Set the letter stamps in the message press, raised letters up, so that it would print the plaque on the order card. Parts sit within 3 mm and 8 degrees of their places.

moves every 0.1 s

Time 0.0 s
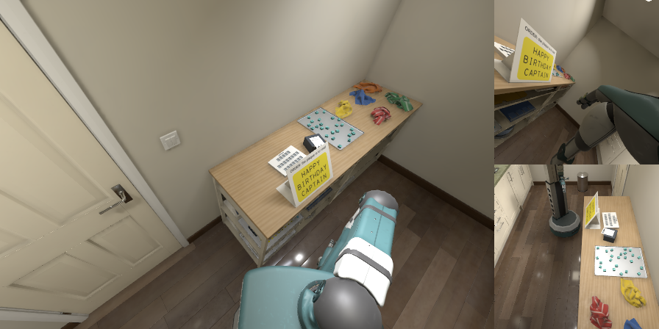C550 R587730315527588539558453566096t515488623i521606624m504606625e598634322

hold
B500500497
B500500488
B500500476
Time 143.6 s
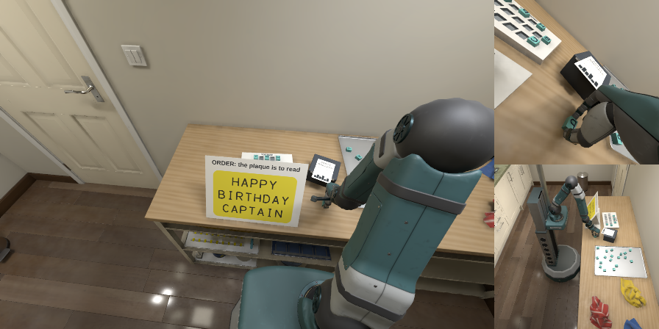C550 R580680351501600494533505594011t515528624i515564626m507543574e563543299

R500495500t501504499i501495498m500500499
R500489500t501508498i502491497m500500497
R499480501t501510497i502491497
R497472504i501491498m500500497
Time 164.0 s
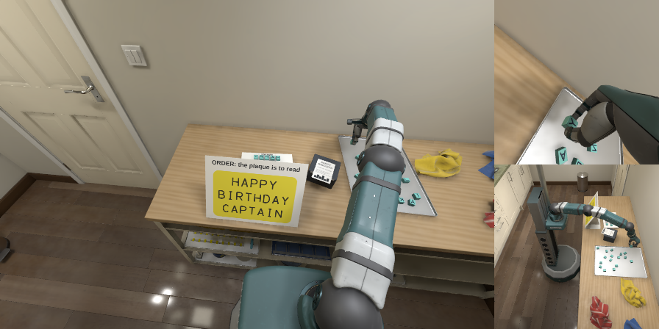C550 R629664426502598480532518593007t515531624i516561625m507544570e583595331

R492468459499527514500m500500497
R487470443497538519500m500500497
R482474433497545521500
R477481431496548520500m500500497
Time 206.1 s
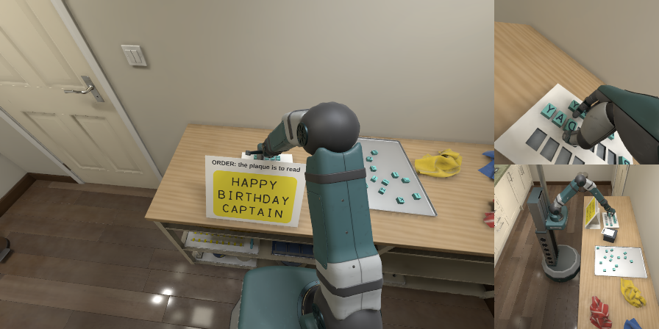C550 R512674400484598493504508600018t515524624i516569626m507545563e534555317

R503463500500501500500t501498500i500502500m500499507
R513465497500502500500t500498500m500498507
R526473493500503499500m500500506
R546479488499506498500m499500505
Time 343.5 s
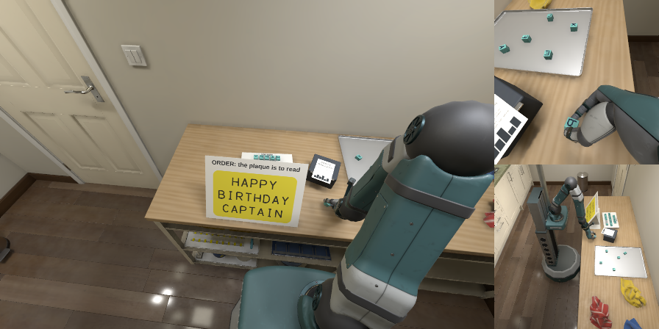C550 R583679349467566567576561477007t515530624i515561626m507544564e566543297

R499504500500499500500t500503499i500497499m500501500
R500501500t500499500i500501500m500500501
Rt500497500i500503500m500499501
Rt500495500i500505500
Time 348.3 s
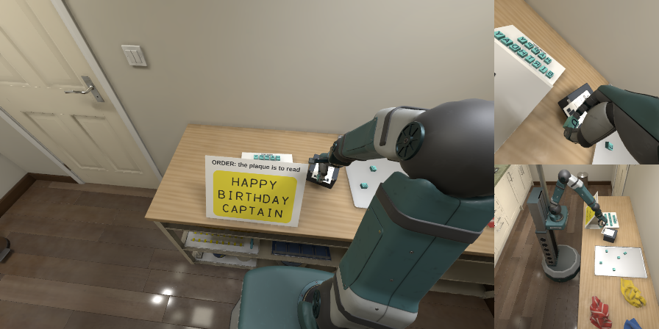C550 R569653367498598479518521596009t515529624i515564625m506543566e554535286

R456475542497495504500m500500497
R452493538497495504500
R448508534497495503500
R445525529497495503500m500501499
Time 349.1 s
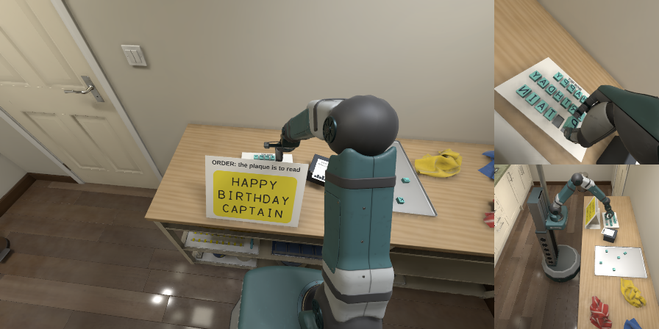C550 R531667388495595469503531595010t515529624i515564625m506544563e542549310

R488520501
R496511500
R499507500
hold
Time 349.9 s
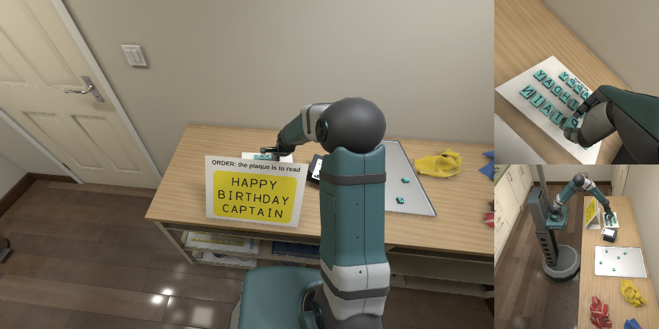C550 R529672388494596471503529596010t515529624i515564625m506544563e541552313

R499506498504500500500
R500508499
R500508500500500500500
R500506500
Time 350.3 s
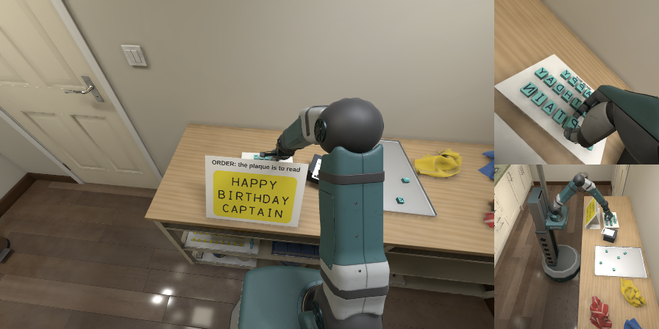C550 R529675388494596474503527596010t515529624i515564625m506544563e541552314

R501503501
R502501501
R502500501501500500500
R501501500502500500500
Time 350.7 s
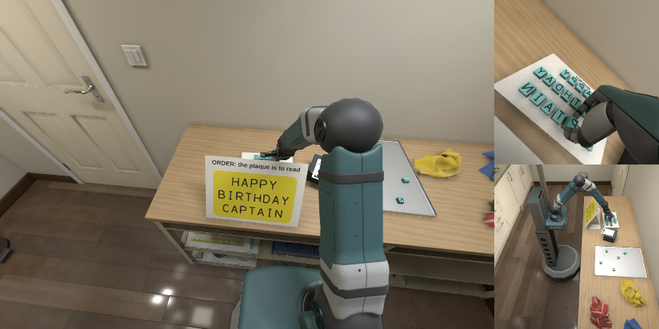C550 R529676388494596474503526597010t515529624i515564625m506544563e541553315

R500501499503500500500
R500501499503500500500
R500501499503500500500
R501501499503500500500
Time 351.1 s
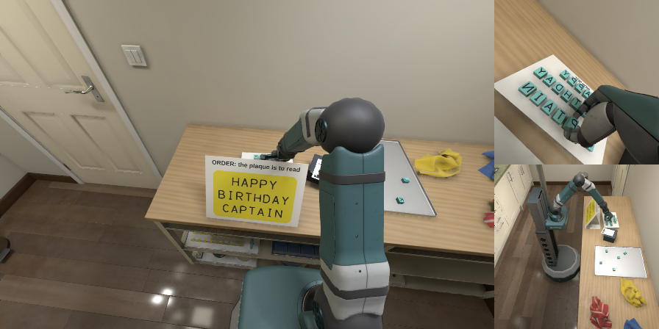C550 R529676388493597479503521598010t515529624i515564625m506544563e541552314

R500502498
R500502498501500500500t501508498i501494498
Rt500503500i500498500
Rt500499500i500501500
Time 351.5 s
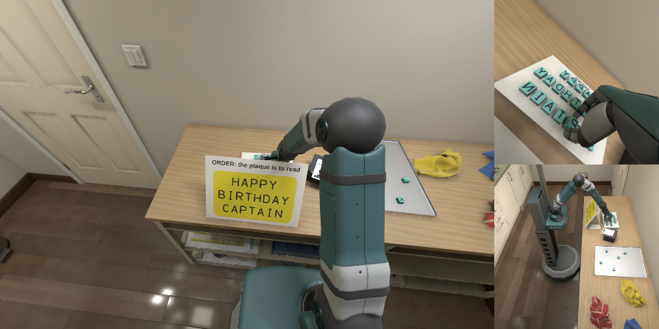C550 R529676388493598481503520598011t515528624i515564625m506544563e541552314

Rt500497500i500503500
hold
hold
R500501500i500503501
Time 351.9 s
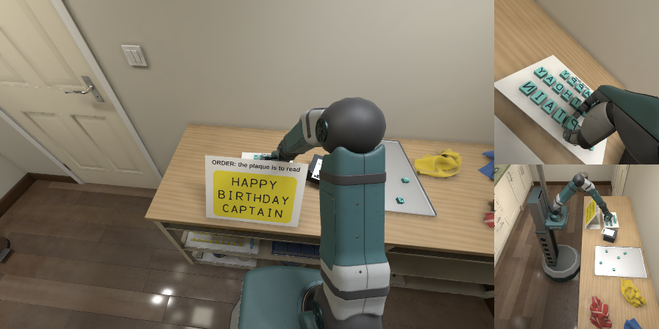C550 R529676388493598481503520598013t515526624i515565624m506544563e541552314

hold
Ri499504501
hold
hold
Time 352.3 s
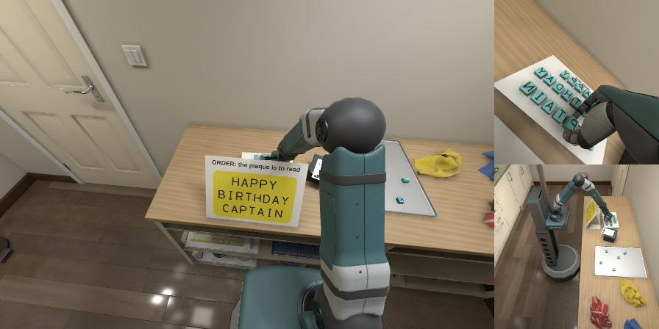C550 R529676388493598480503520598013t515526624i515565625m506544563e541552314

Ri499505501
R500500500
R500497500i500506501
R501493500i500505501
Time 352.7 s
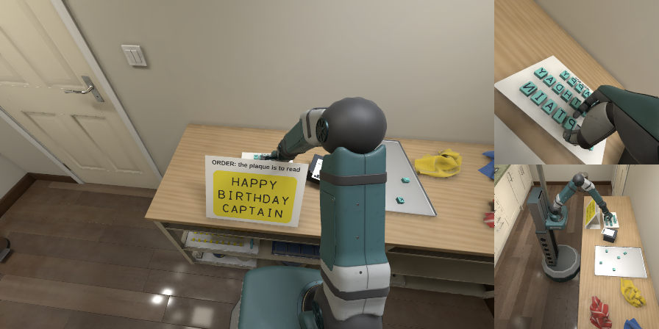C550 R529675388493598480502520598016t515526624i515570625m506544563e541551313

R501489500t500499500i500502500m500500502
R500487499i500499500m500499506
R499491496499501500500i500498500m500498507
R498496493498501501500m500499507
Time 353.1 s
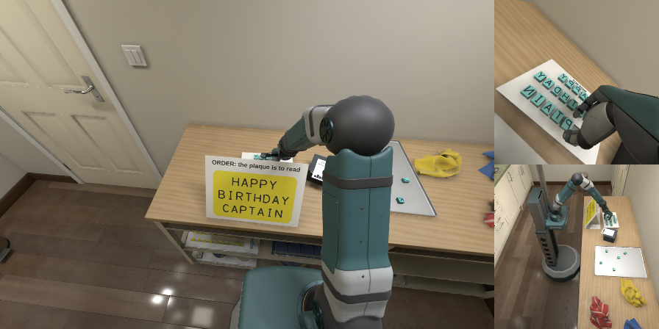C550 R529671387493598480503521598016t515525624i515570626m506543569e541549310

R498500491497502501500t500499501m500500505
R498500491497502501500m500501504
R499500493m500500502
R499501497499500500500m500501502
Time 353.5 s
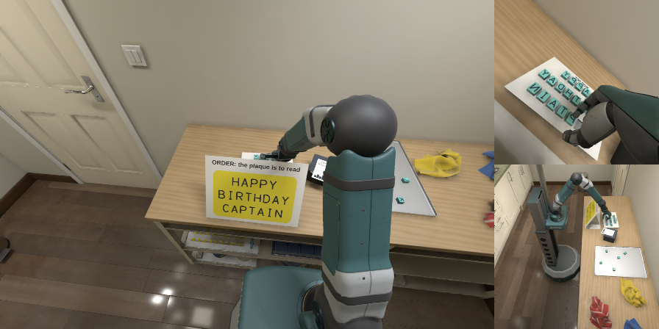C550 R529671383492597477505524597016t515524625i515569626m506543573e541548309

hold
R500501500
R500502500
R500504500
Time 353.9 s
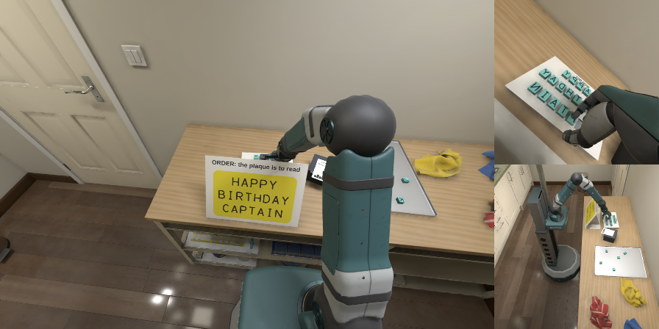C550 R528672384492597476505524597017t515524625i515569626m506544574e541548310

R500504500
R501503500
R501502499
R501503499
R501501499i500501500
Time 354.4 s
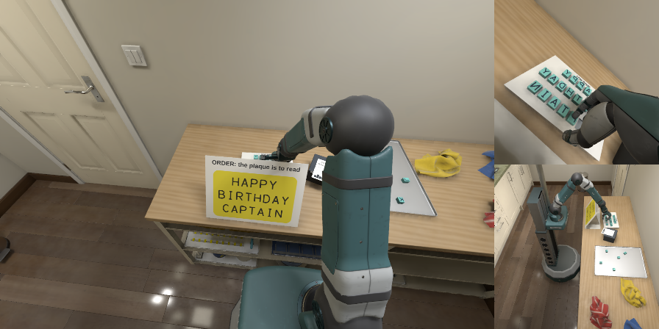C550 R529673384492597477505524597016t515525625i515568625m506544574e541549310

R501499499
R500497500
R500496500
R500496500
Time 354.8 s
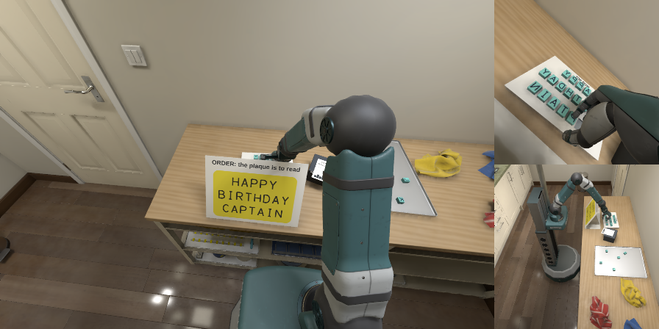C550 R529672383492597476505524597017t515524625i515569626m506544574e541548310

hold
hold
hold
R499495510
R498489518
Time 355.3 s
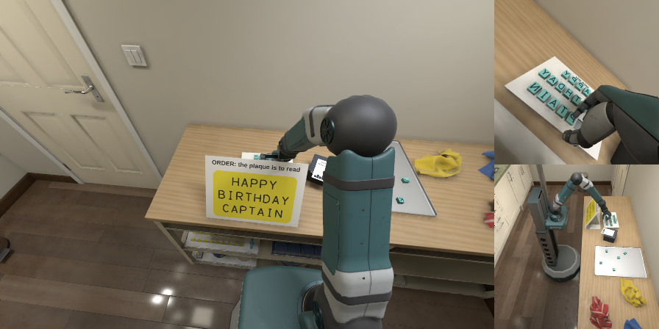C550 R529671385492597476505524597017t515524625i515569626m506544574e541548310

R498488514
R500490505
R503489501500501500500
R509487502500503500500
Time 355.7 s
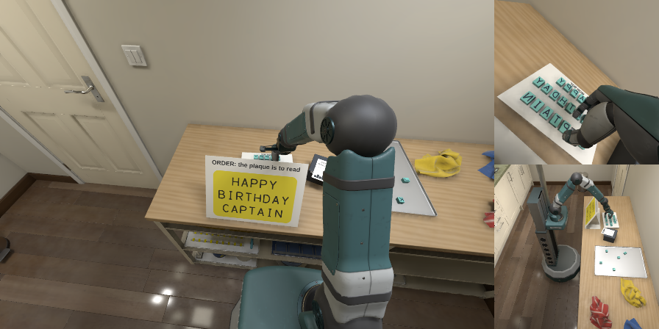C550 R529666388492597476505524597017t515524625i515569626m506544574e541548309

R525483506501508501500
R543480509502514502500
R559478512502518503500
R569479515502521503500
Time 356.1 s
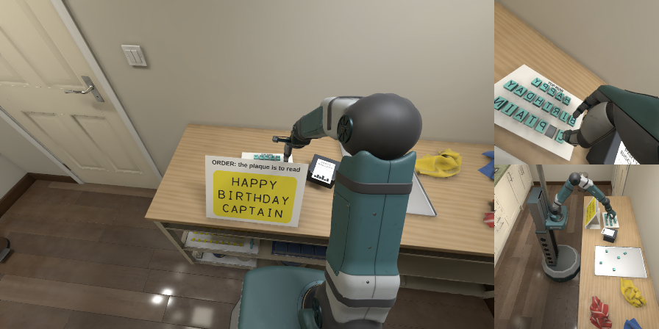C550 R544658392485597480521523595017t515524625i515569626m506544574e547545306

R574483516503522503500
R576488515503521503500
R576493515503520502500
R577498515504520502500
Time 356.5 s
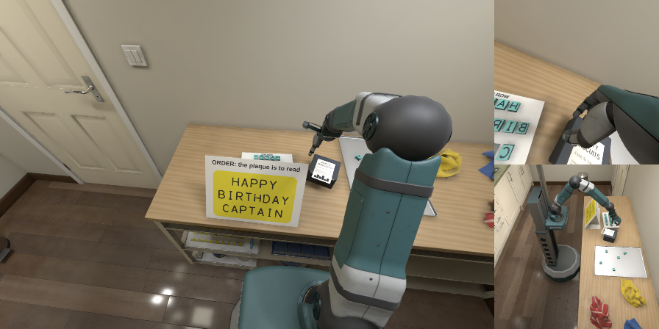C550 R573653399476597490548521585017t515524625i515570626m506544574e558547307

R577504515504520502500
R576510514504519502500
R576515514504519502500
R576520514504518502500
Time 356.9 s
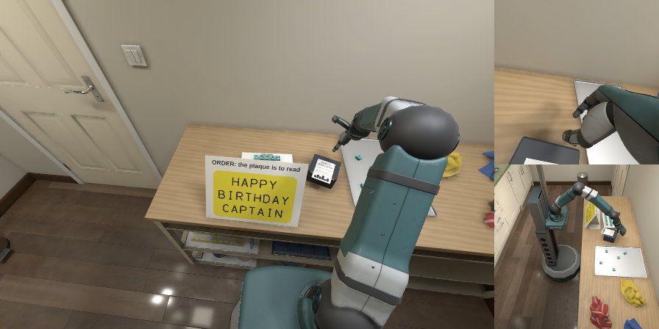C550 R603656406471596502569519570017t515525625i515570626m506544574e570555313

R575526514505517502500
R571530514505516501500
R560529511504513501500
R547525508503510501500
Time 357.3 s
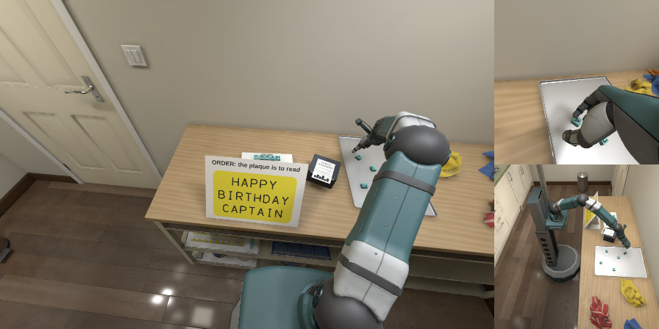C550 R630666412470594513582519554017t515525625i515570626m506544574e584572320

R528520505503506500500
R513516502
R504511500
R501508499
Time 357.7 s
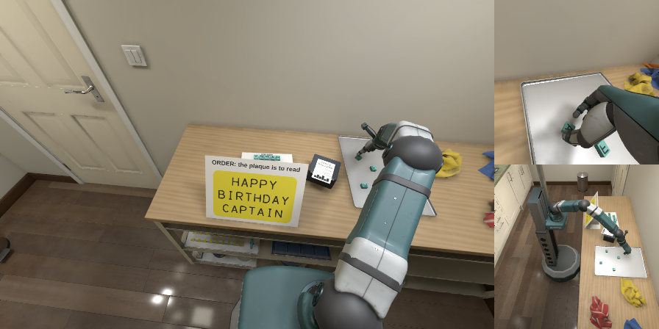C550 R638673414471594517585517549017t515525625i515570626m506544574e588579322

hold
hold
hold
R500503500
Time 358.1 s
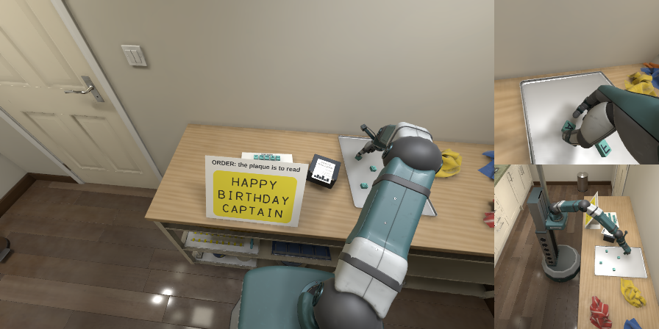C550 R638674414471594517585517549017t515525625i515570626m506544574e588579322

R500507499499499500500
R500510499
R500511500500500500500t500507500i500495500
R500510500
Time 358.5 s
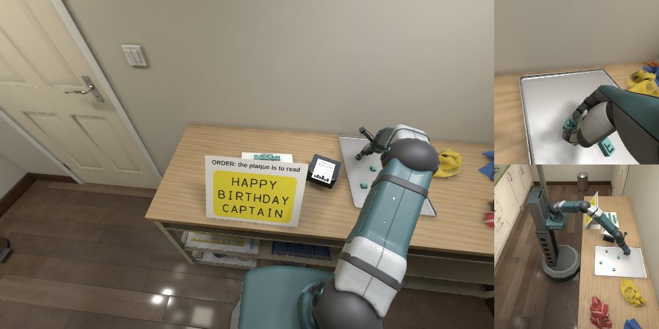C550 R638678414471594516585518550013t515527625i515568626m506544574e588581323

R500507500i500494500
R500503500t500504500i500494500
Rt500504499i500496499
Rt501508498i501493498m500500498
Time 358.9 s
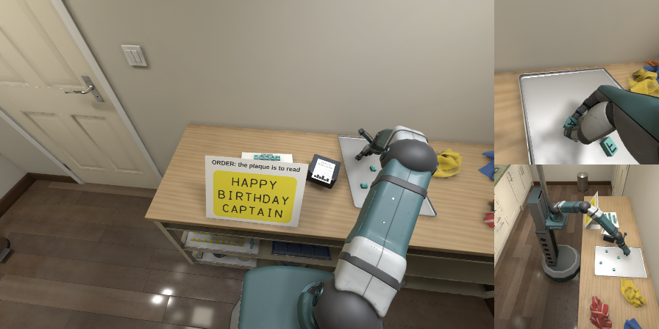C550 R638679414471594517585517550007t515531625i515563626m506544574e589582323

Rt501512496i502491497m500500497
R500495500
R500488500t501511497i502489497m500500497
R500471500m500500497
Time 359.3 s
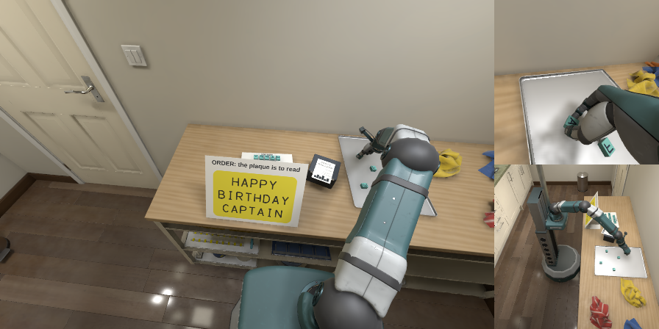C550 R638676414471594517585517550005t515533624i516563626m507544571e588581322

R499457499m500500497
R497450497498497499500
R493454494496493499500m500500497
R482466485490484497500
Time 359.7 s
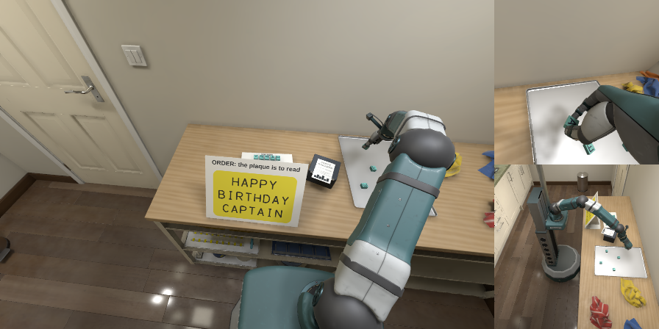C550 R636657412472595511582518555005t515533624i516563626m507544567e585571318

R470479475484473495500
R460488466479463494500m500500497
R454493461477456495500
R451497458477453496500
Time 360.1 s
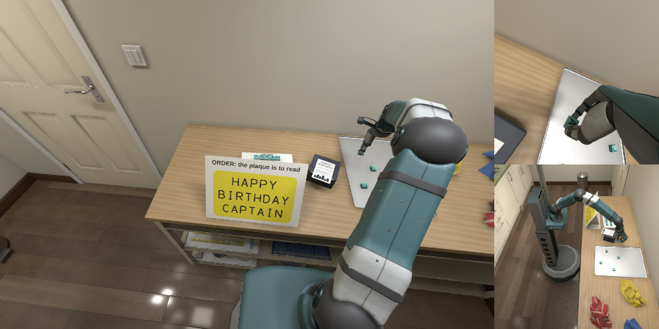C550 R620652395485595471545532583006t515533624i516563626m507544564e579561314

R450499456478451498500m500501498
R449502455480450500500
R449504455481448502500
R449507454481448504500
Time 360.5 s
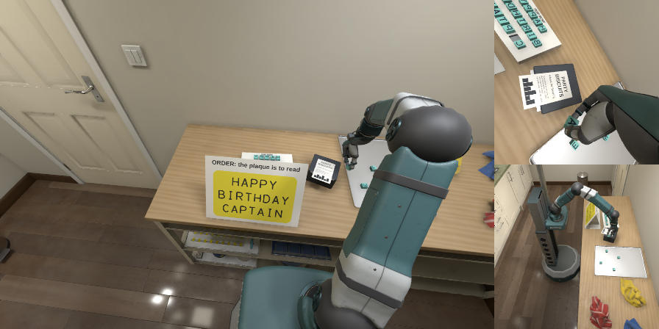C550 R601653376517583447483555582006t515533624i516563626m507545563e570552309

R450509452482447506500
R451512452483447508500
R453515453485450509500
R463522462488460509500
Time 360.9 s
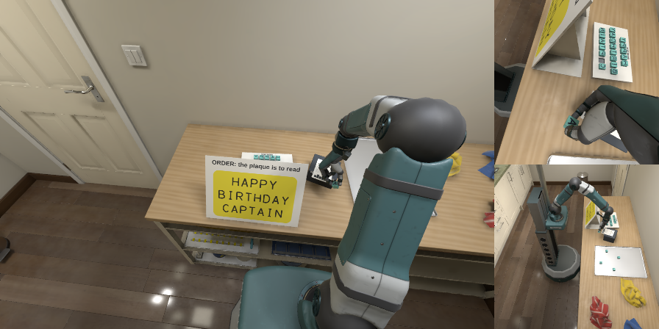C550 R582658357546576454432563536006t515533624i516563626m507545563e561547306

R475529472491471507500
R489535485495484504500
R497537494498494502500
R501536499
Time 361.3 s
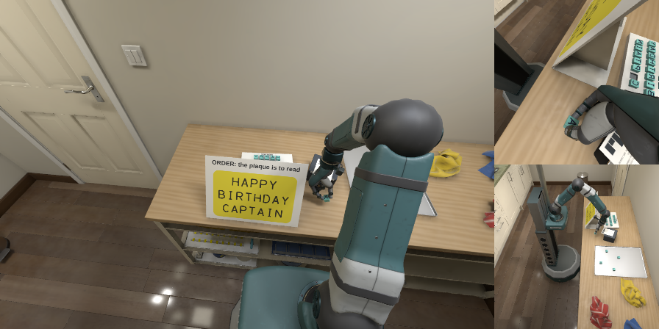C550 R578672352551575459423561517006t515533624i516563626m507545563e559551311

R501531500
R501521499
R501511499t501508498i501491498
R501504500t500503499i500497499
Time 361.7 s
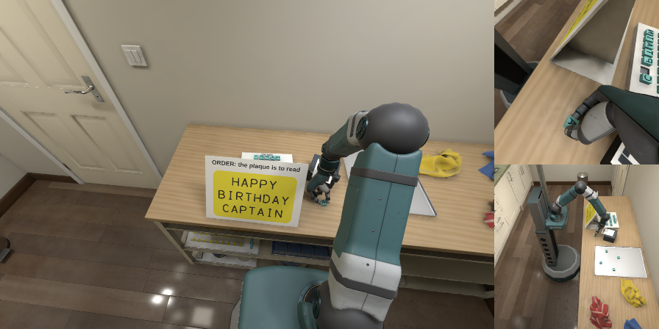C550 R578680352551575459423561518006t515533624i516564626m507545563e561555316

Rt500499500i500501500
R500500500t500497500i500503500
Rt500495500i500505500
hold
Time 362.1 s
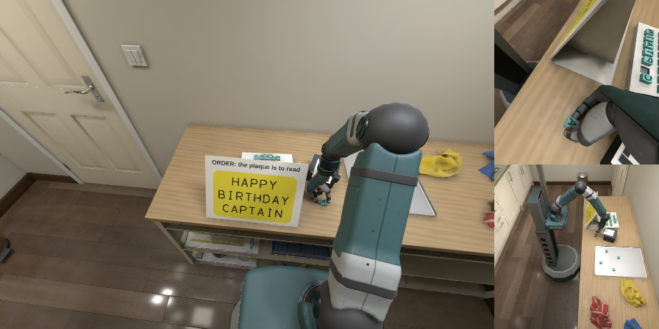C550 R578680352551576459423561518011t515529624i516565625m507545563e561556316

Ri500505500
hold
Ri500505501
Ri500505501
Ri500506501
hold
Ri499507501
R500500500t500495500i499511501m500499503
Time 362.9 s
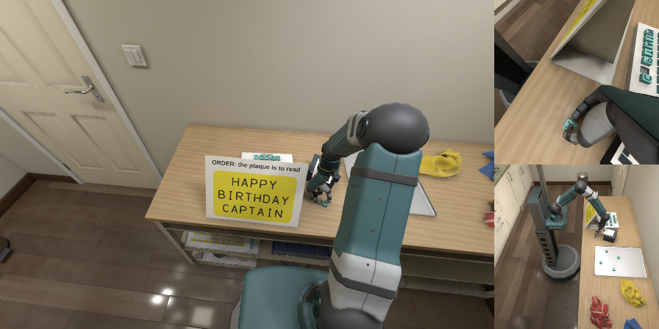C550 R578680352551576459423561518014t515527624i516567625m507545563e561556316

R500496500i499512501m500499506
R500490500i499512501
R500484500i498510500m500500506
R500481500501502499500i499500500m500500506
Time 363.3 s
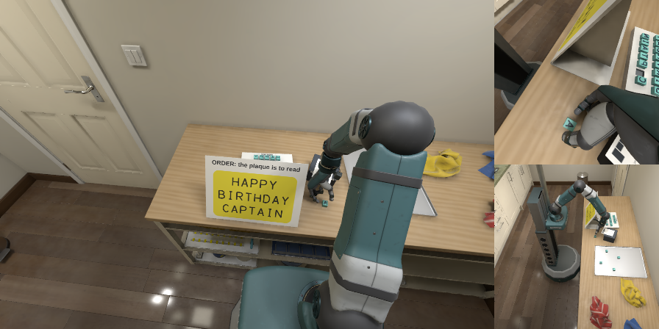C550 R578675352551576459423561518024t515523624i515579626m507544570e560553314

R501487500505511497500i500494500
R502495500510521494500i500492500
R503500500516534492500
R504500500522544492500m500500501
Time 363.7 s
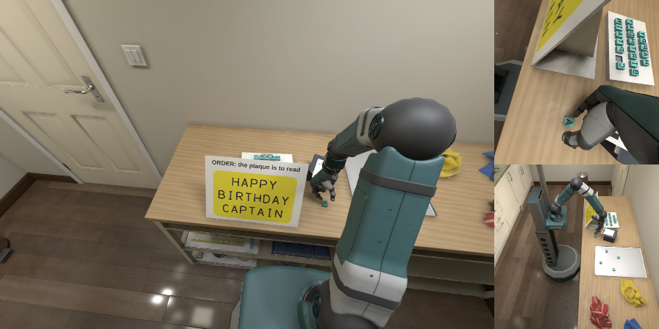C550 R579673351542579455443562554021t515522624i515572626m507544573e560548308

R505500499525549494500
R505500498527549497500
R505500497528548501500
R505500496527544504500
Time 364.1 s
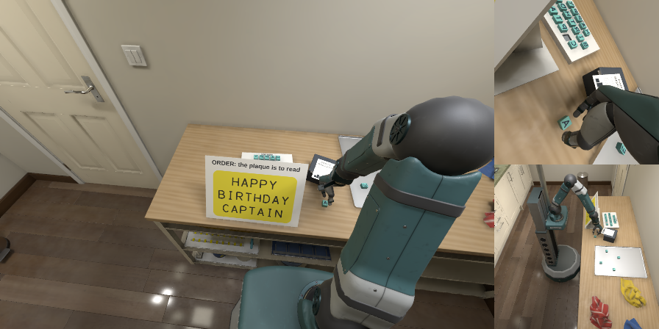C550 R580673351515593468498533594020t515522624i515572626m507544574e560541297

R504501497520532504500
R503504498513519503500
R502512499507509502500
R501517499t500505500i500493500
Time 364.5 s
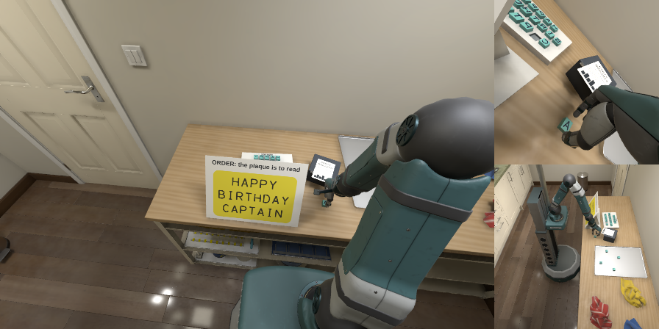C550 R580677351504598481522517596020t515522624i515571626m507544574e561540295

R500516500500500500500
R500511500i501493500
Rt500504500i501495499
Rt500504500
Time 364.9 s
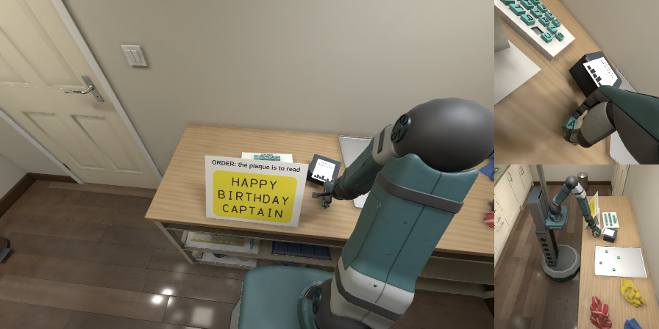C550 R580680351505598481522517596012t515527625i515564626m507544574e562543299

Rt500502499i500496499
Rt501506498i501492498m500500498
R500496500t501509497i502488497m500500497
R500490500t501510498
